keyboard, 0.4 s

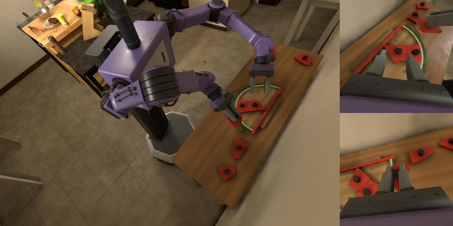R 150 689 359, 57 60 -57, -71 0 -71, 17. L 281 699 487, -18 57 -80, -97 0 22, 47. Base. Camera 773, -18 84 51, 98 21 0

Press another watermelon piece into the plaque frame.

R> d27 r3 w16 q16 x17 L> d30 r7 w84 q8
